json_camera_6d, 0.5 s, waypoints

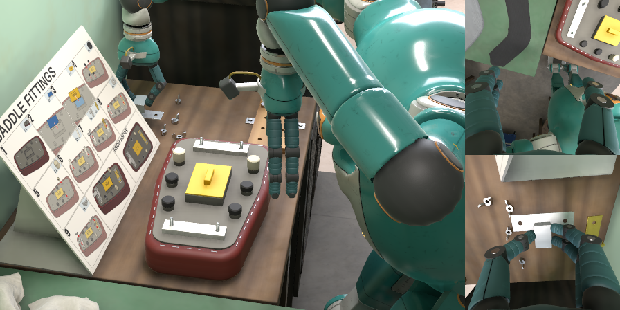R -204 -124 1711, -3 87 50, -98 -12 16, 23, tips 0 -19 145, 12 20 146, -12 20 146. L 64 2 1112, -1 83 56, -6 -56 83, 126, tips 0 75 145, 12 -74 147, -12 -74 147. Base. Camera 912, 1 -83 -56
{"right": {"position": [-0.204, -0.124, 1.711], "rotation": [-0.204, 0.485, -0.850, -0.979, -0.125, 0.163], "gripper": 0.023, "thumb": [0.000, -0.019, 0.145], "index": [0.012, 0.020, 0.146], "middle": [-0.012, 0.020, 0.146]}, "left": {"position": [0.064, 0.002, 1.112], "rotation": [-0.998, 0.024, -0.059, -0.063, -0.559, 0.827], "gripper": 0.126, "thumb": [0.000, 0.075, 0.145], "index": [0.012, -0.074, 0.147], "middle": [-0.012, -0.074, 0.147]}, "base": [0.000, 0.000, 0.000]}

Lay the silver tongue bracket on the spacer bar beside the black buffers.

{"right": {"position": [-0.134, -0.146, 1.600], "rotation": [-0.807, 0.263, -0.529, -0.587, -0.460, 0.667], "gripper": 0.008, "thumb": [0.000, -0.004, 0.139], "index": [0.012, 0.008, 0.142], "middle": [-0.012, 0.008, 0.142]}, "left": {"position": [0.065, 0.002, 1.112], "rotation": [-0.998, 0.024, -0.059, -0.063, -0.559, 0.827], "gripper": 0.126, "thumb": [0.000, 0.075, 0.145], "index": [0.012, -0.074, 0.147], "middle": [-0.012, -0.074, 0.147]}, "base": [0.000, 0.000, 0.000]}
